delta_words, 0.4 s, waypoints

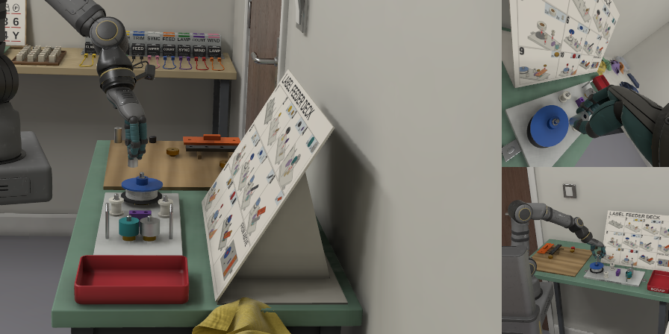R -191 428 1449, 0 100 1, 43 1 -90, 10, tips 12 28 104, 20 50 106, 5 51 105. Base. Camera 541, 1 29 96, 100 -5 0

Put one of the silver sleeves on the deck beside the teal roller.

R left 19 near 163 cw 5 close 10t501509497i499494498m500496498 B500500500
